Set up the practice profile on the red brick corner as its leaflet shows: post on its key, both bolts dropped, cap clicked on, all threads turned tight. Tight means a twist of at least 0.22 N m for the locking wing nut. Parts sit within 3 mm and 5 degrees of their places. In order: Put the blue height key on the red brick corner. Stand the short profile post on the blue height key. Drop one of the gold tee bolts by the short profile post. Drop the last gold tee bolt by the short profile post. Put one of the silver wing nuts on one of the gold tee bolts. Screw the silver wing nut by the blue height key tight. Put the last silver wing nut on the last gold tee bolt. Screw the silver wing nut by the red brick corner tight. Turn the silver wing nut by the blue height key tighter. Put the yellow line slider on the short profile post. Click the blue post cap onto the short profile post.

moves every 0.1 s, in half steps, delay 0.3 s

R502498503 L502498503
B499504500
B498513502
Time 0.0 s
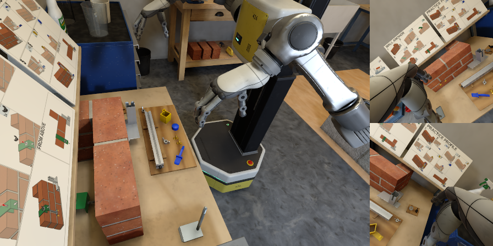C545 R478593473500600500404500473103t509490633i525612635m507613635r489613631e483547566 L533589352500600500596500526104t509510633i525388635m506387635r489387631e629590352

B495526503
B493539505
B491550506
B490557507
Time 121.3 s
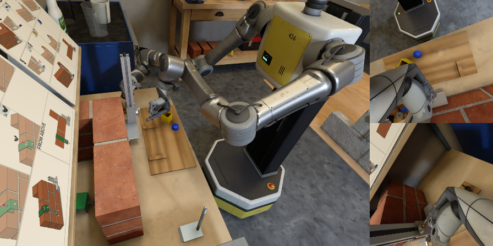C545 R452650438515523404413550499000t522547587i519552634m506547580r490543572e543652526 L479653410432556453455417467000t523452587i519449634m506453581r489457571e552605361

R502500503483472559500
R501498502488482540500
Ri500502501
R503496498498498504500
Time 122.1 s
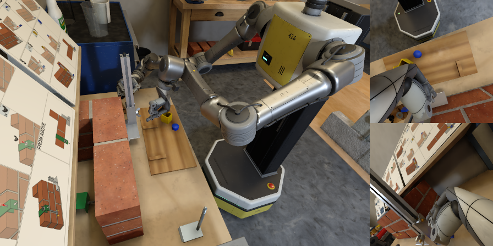C545 R453650439529519406405495470000t522547587i519551634m506547580r490543572e543651532 L479653410432556453455417467000t523452587i519449634m506453581r489457571e552605361

Rt497495527i497527505
Rt491472544i496546503
Rt488448537i499545500
Rt491453517i501535495
Rt495471501
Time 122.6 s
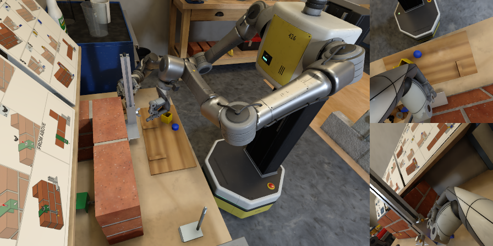C545 R453650439529519406405495470005t519540617i516577639m506547580r490543572e543651532 L479653410432556453455417467000t523452587i519449634m506453581r489457571e552605361

Rt498489498i500511497
hold
Rt500502500i499501499
Rt501506500i500496500
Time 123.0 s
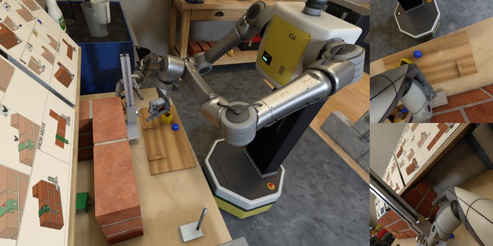C545 R453650439529519406405495470070t509492634i517608636m506547580r490543572e543651532 L479653410432556453455417467000t523452587i519449634m506453581r489457571e552605361

R503498498500500497500t501509500i500493500
Rt501510500i500494499
R503496498500500497500t502510500i500495498
R503496498500500497500t502510500i500494499
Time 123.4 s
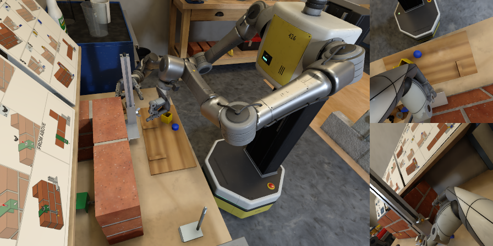C545 R453650439529519406405496470062t510497634i516603637m506547580r490543572e543651532 L479653410432556453455417467000t523452587i519449634m506453581r489457571e552605361

Rt502510500i500492500
R503498498500500497500t502510500i500490500
Rt502511500i500490500
R503498498500500497500t502510500i500490500
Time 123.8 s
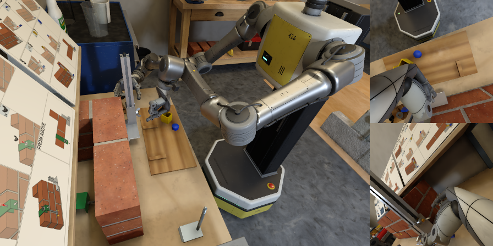C545 R454650438529518406405498470044t512510634i516594635m506547580r490543572e543651532 L479653410432556453455417467000t523452587i519449634m506453581r489457571e552605361

Rt501508500i500490500
R503496498500500497500t501506500i500489500
Rt501506500i500489500
R503496498500500497500t501507500i500496500
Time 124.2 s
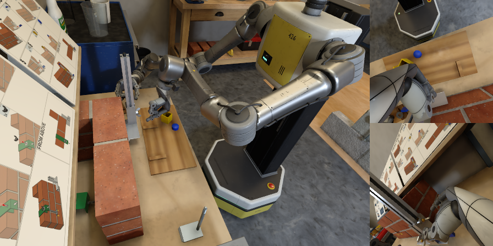C545 R454650438530518406405499470027t514522634i516583635m506547580r490543572e543651532 L479653410432556453455417467000t523452587i519449634m506453581r489457571e552605361

R503498498t500501500i500496500
R503498498502500499500t500502500i500497500
R503498498502500499500t501502500
R503496498500500497500
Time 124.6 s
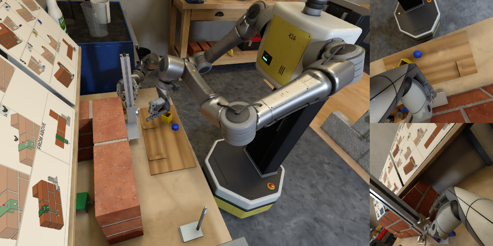C545 R454650438530517406405501470014t515529634i517573635m506547580r490543572e542650532 L479653410432556453455417467000t523452587i519449634m506453581r489457571e552605361

Rt500503500i500495499r500500499
R502496496500500497500t500499500i500499500r499500500
Rt499500500i500499500
R503498495t500506499i500494499m500500498r500500499
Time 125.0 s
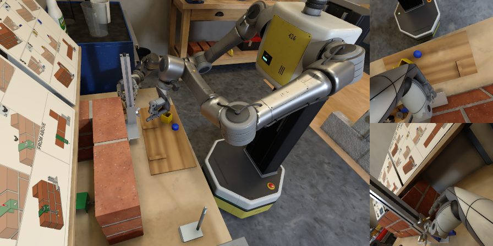C545 R454650438530517406405503470010t515531634i517569635m506547580r490543571e542650532 L479653410432556453455417467000t523452587i519449634m506453581r489457571e552605361

R505498493t500501500i499501500m501500500r501500500
R506498488m500500501
R508496484
R508496481
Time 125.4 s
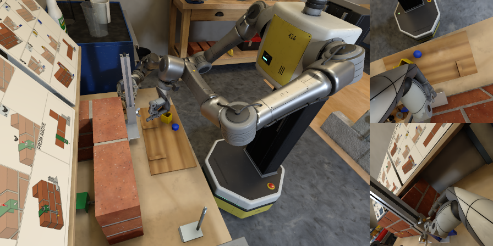C545 R454650437531517406405504470005t516534633i517565635m507547579r489543571e542650532 L479653410432556453455417467000t523452587i519449634m506453581r489457571e552605361

R506498482
R506498485
R507498487
R505498491i500501500
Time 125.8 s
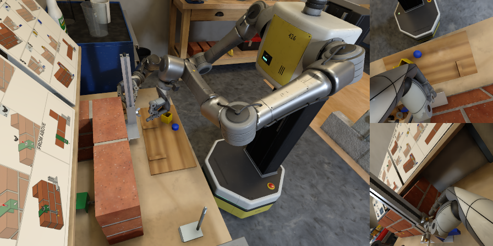C545 R455650434531517406405504470010t516532634i516569635m507547581r490543571e542651530 L479653410432556453455417467000t523452587i519449634m506453581r489457571e552605361

hold
hold
hold
R502498499504500469500
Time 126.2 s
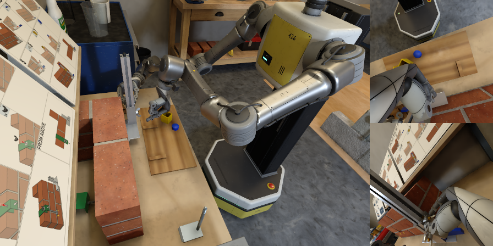C545 R456650432531517406405504470010t516532634i517569635m507547581r490543571e542651529 L479653410432556453455417467000t523452587i519449634m506453581r489457571e552605361

R502498499508502438500
R502498499511504423500
R502500499512504422500
R502500499512506422500
R503500500514508423500t500505499i500495499m500500498r500500499
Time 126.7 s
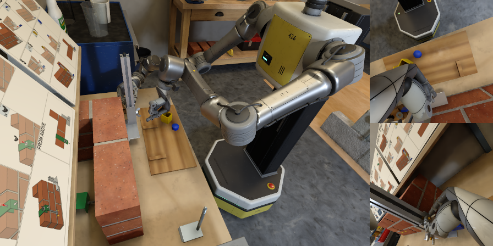C545 R456650432533513407408524470010t515532634i517569635m507547581r490543571e540649530 L479653410432556453455417467000t523452587i519449634m506453581r489457571e552605361

R504498499515510425500t501509498i501492498m500500496r500500497
R504498499516510424500t501509498
R506496501518512422500t500508498m500500497r500500497
R506496501519512424500t501507499i500495499m500500497r500500497
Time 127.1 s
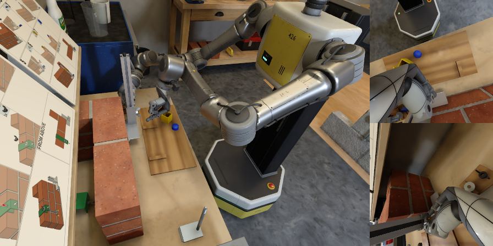C545 R456650432533502406438576480010t515531634i517568635m507548579r490543571e532642530 L479653410432556453455417467000t523452587i519449634m506453581r489457571e552605361

R504496499520512426500t501507499m500500497r500500497
R504496499522512427500t501506499m500500497r500500497
R504494499519510440500i499497499m500500497r500501498
R504494499514508453500t500505499i499498499
